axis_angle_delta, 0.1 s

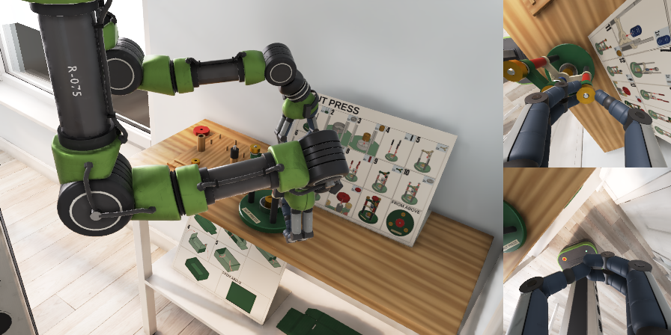R 422 -256 177, 0 0 -100, -28 -96 0, 0, tips 0 -4 128, 12 4 130, -12 5 130. L 613 -5 198, 0 1 -100, 98 -21 0, 18, tips 0 18 145, 12 -17 147, -12 -17 147. Base. Camera -32 -770 770, 47 69 -55, 85 -52 7

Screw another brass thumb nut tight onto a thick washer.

right position: 0.0 0.0 0.0; thumb: 0.0 0.0 0.0; index: 0.0 0.0 -0.1; middle: 0.0 -0.1 0.0
left position: 0.0 0.1 0.0; rotation: -0.02 0.01 1.00 27.1; gripper: 2.2; thumb: 0.0 0.3 0.0; index: 0.0 -0.2 0.0; middle: 0.0 -0.2 0.0
base: 0.0 0.0 0.0
